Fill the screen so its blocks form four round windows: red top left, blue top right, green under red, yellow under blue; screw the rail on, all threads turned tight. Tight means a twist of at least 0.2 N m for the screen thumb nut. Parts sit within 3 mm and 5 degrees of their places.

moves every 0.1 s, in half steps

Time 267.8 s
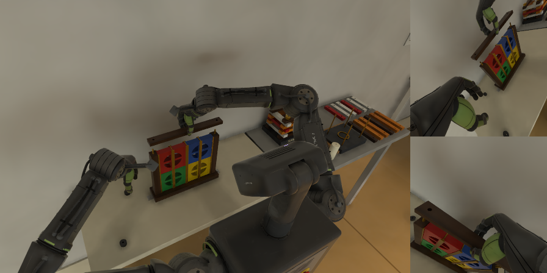C541 R492662451500600501452500588026t515526624i523567625m507567626r490543556l478542551e582613434 L453666391501600500507500400037t515480624i524427625m506427626r490460566l479461560e425645301

R499516492
R502506498
hold
hold
hold
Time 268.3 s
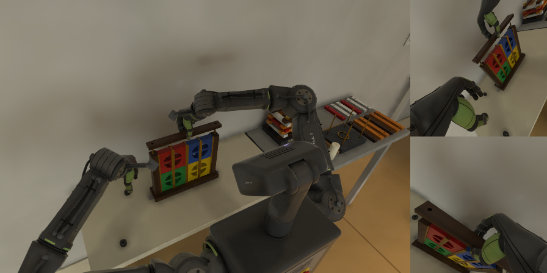C541 R491665450500600500451500587026t515526624i523567625m507567626r490543556l478542551e581613434 L453666391501600500507500400037t515480624i524427625m506427626r490460566l479461560e425645301

hold
hold
R504498500
L504498500
L506498501
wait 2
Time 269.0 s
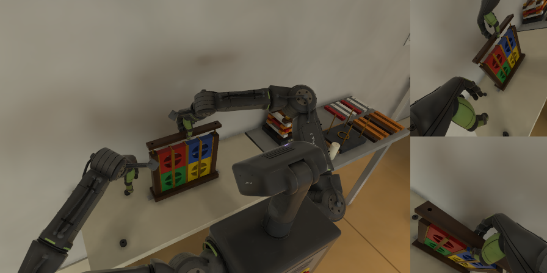C541 R491665450500600500451500587026t515526624i523567625m507567626r490543556l478542551e582613434 L453666391501600500507500400037t515480624i524427625m506427626r490460566l479461560e425645301

hold
R502506500
R502514502500502500500
R502514502
R502508500
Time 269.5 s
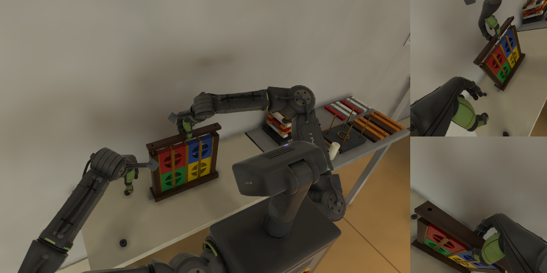C541 R491668450500600500452500588026t515526624i523567625m507567626r490543556l478542551e581614435 L453666391501600500507500400037t515480624i524427625m506427626r490460566l479461560e425645301

R504506500
R504504500
R504504500
R502504498
R502502498
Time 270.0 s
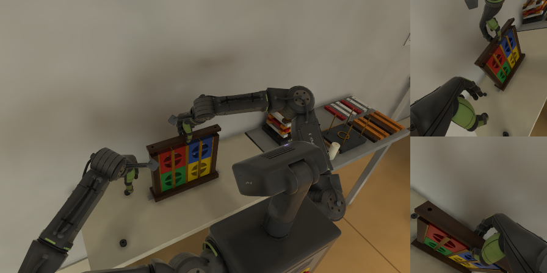C541 R491669450500600500452500588026t515526624i523567625m507567626r490543556l478542551e581615435 L453666391501600500507500400037t515480624i524427625m506427626r490460566l479461560e425645301

hold
R504498500
R504498500t503527491m499485493
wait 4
R504498500
R506498499
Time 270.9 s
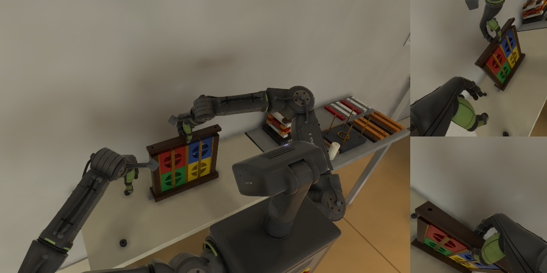C541 R491670450501600500452500588026t515525624i523567625m507566625r490543556l478542551e581615436 L453666391501600500507500400037t515480624i524427625m506427626r490460566l479461560e425645301

hold
hold
hold
R502504500
R502510500
R504514500
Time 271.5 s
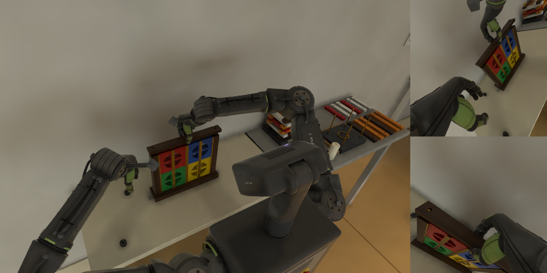C541 R492671451501600500452500588026t515525624i523567625m507566625r490543556l478542551e581616436 L453666391501600500507500400037t515480624i524427625m506427626r490460566l479461560e425645301

R504514500
R502514500e498502500
R502512500e498500498
R504506498
hold
